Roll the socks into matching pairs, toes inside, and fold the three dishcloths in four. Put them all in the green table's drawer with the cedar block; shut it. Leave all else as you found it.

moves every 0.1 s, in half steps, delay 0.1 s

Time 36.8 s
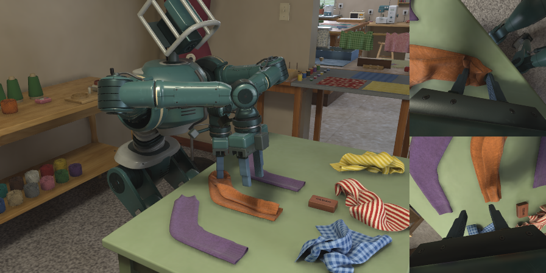C521 R529613467512599492559499581050e447559476 L510639532500600491500509600038e560569591

L501506497
L501506497503502501493
hold
L499506498503500501492
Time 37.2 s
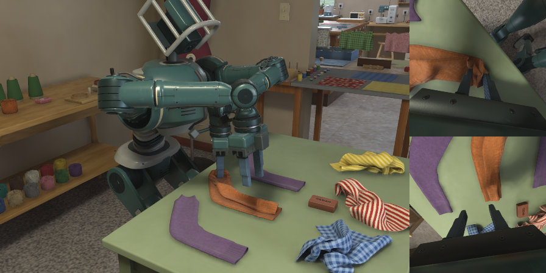C521 R529613467512599492559499581050e447559476 L511639531500600490500510600023e560569591

L499506498
L499508498502500499493
L501508497
L500508500503500501492
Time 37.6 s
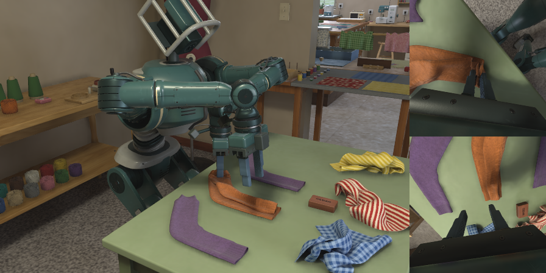C521 R529613467512599492559499581050e447559476 L510639530500600490500510600008e559569591

L500508500
hold
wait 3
L500506500
L500500500
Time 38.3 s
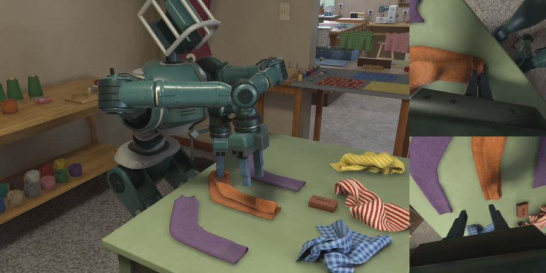C521 R529613467512599492559499581050e447559476 L510639530500600491500509600004e559569590

L501490502
L501476502
R500500500 L500464500
L500464500
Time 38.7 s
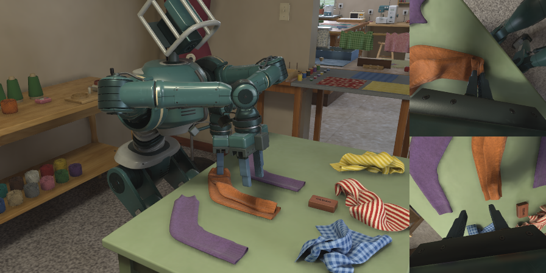C521 R529613467512599492559499581050e447559476 L511635530500600491500509600004e559567591

L500468500
L500482500
hold
L500500500
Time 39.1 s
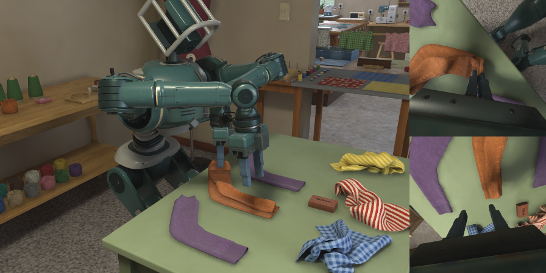C521 R529613467512599492559499581050e447559476 L511630530500600491500509600004e559565592

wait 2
L502500499 B499499500
L504500500 B498499500
L508500497 B496499500
L511500498 B495498500
L513500499 B494497500
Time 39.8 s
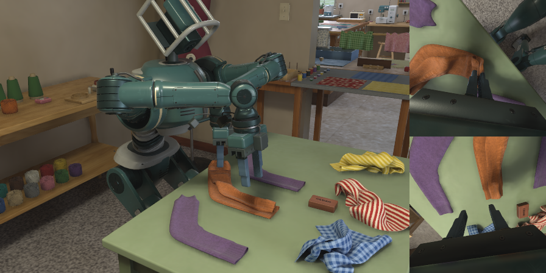C521 R528613467512599492559499581050e446559477 L511630530500600491500509600004e558565592

L515502497 B493497500
L519502497 B491497500
L521500496 B490496500
L523498495 B489495500
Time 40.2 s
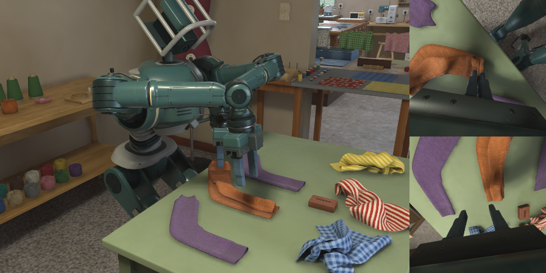C521 R525613468512599492559499581050e442559477 L511630530500600491500509600004e556566594

L526500495 B488495500
L528500496 B487495500
L530500495 B486495500
L532500494 B485494500
